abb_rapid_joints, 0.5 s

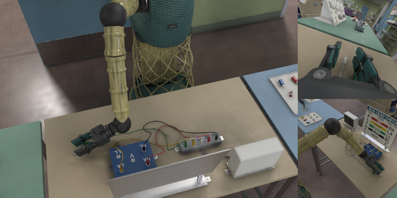R joints 122 14 -5 91 -103 -66 -31, 822 -614 50, 15 -94 -30, -99 -16 0, 44. Torso joints 587. Camera 1608 -418 1275, -63 12 -77, 21 98 -3
MoveAbsJ [121.6,14.2,-4.5,90.7,-103.2,-66.2,-31.4], vmax, fine, tool0;
g_MoveTo 44.4;
Set_torso [587.3];

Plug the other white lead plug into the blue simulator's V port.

MoveAbsJ [121.3,14.2,-4.7,90.8,-103.9,-65.7,-30.8], vmax, fine, tool0;
g_MoveTo 33.4;
